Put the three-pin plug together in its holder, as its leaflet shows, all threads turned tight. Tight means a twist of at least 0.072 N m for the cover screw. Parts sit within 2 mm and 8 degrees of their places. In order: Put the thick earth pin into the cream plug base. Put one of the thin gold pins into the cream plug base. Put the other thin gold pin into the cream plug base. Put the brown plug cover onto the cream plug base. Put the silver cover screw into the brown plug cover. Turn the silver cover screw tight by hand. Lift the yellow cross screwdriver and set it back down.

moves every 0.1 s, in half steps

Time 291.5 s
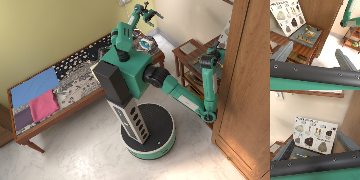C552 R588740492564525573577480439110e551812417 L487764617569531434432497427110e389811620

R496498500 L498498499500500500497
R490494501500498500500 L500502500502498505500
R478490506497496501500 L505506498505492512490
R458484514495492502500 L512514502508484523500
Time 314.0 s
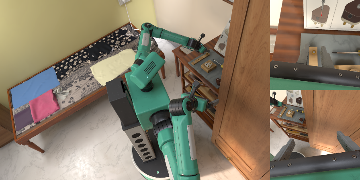C552 R536713385556562555578484440110e502727276 L582829577564572526537500407029e462759590

L501510503
L498502499
hold
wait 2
L499508497500500500493
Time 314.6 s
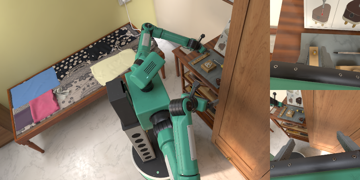C552 R536713385556562555578484440110e502727276 L582830577564572526537500407029e463760590

L499516497
L499518497
L498514499
L498510499
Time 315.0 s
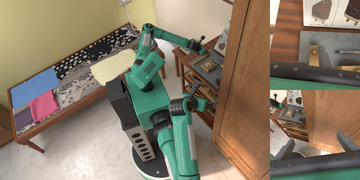C552 R536713385556562555578484440110e502727276 L582834577564572526537500407022e464761589

hold
hold
L498496499501500498478
hold
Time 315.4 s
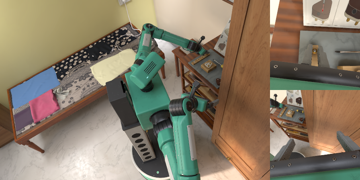C552 R536713385556562555578484440110e502727276 L582834577565571526537500407012e464761589

hold
hold
L497496501
L497488501
L500478500
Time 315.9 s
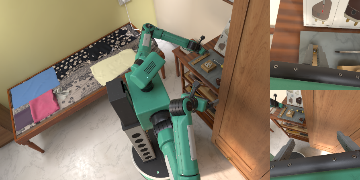C552 R536713385556562555578484440110e502727276 L582833577565571526537500407011e464761590

L500468500
L499458497
L497442489
L493434476e489478499
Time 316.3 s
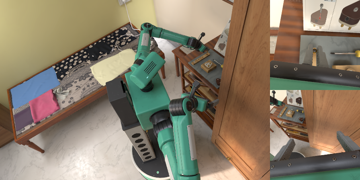C552 R536713385556563555578484440110e502727276 L582823576565571526537500407011e461759590

L486450447
L481472421
L477490408
L476498405
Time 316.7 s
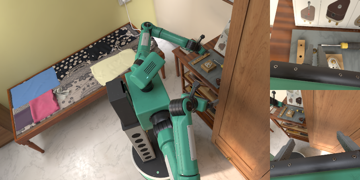C552 R536713385556562555578484440110e502727276 L578818559565571526537500407011e463757590

L478502406e537500495
L479504413498500499500e540494494
L484514437e532504495
L490522465e523508496
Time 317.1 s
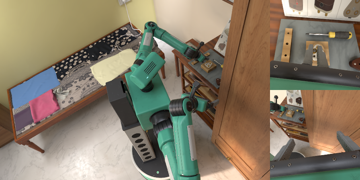C552 R536714385556562555578484440110e502727276 L574820544565571526537500407011e470757589

L494518485
hold
hold
hold
L498502499
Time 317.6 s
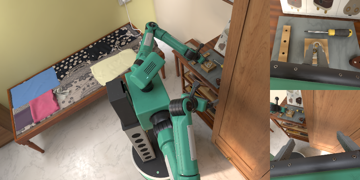C552 R536713385556562555578484440110e502728276 L574822543565571526537500407011e471758588

L498506499
L498506499
L497506501
L497508501
